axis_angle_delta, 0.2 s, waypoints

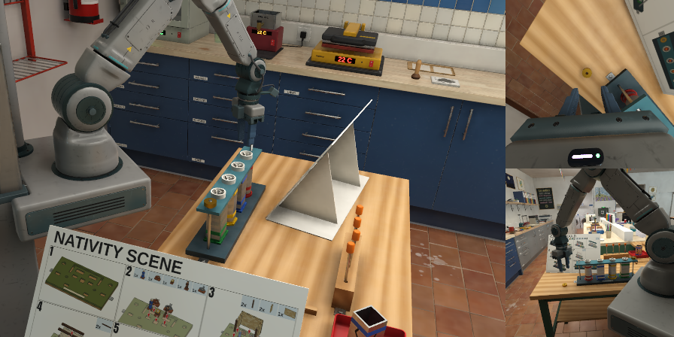R 557 42 127, 0 0 -100, -1 -100 0, 42. Base. Camera -243 -1072 714, 54 71 -45, 82 -57 8

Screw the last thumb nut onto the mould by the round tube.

position: 0.6 0.7 -4.8; rotation: -0.01 0.02 1.00 5.1
base: 0.0 0.0 0.0
